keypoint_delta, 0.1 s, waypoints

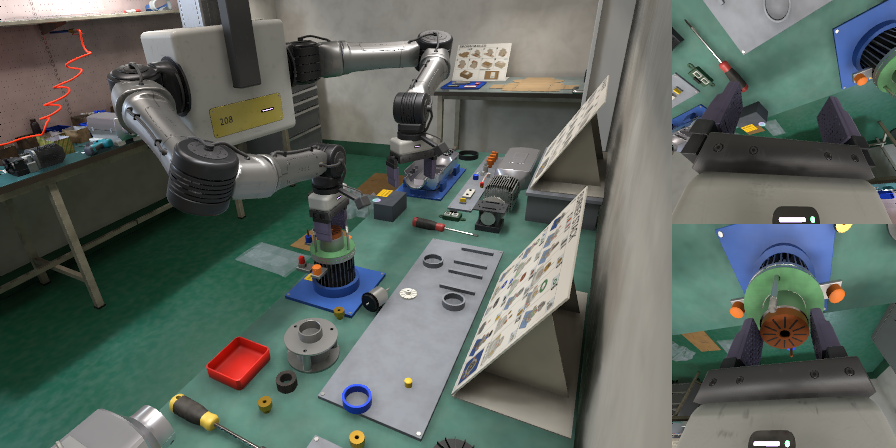R -50 475 914, 0 100 0, -50 0 -86, 60. L 160 405 1036, -1 100 0, -93 -1 -38, 94. Base. Camera 637, -4 45 89, 100 8 0

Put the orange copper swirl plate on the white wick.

R500500500502501503498501496 L499500500 B500500500
